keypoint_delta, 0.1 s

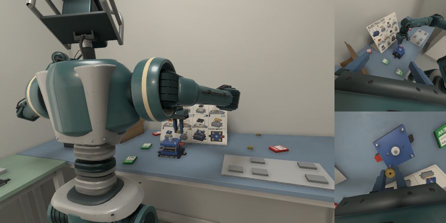R 39 301 906, -1 100 0, -81 -1 58, 25. L -344 -9 914, 80 56 21, 17 12 -98, 110. Base. Camera 419, -2 20 98, 100 8 0

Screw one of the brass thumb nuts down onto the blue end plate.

R500503499493500505507500494 L500500500
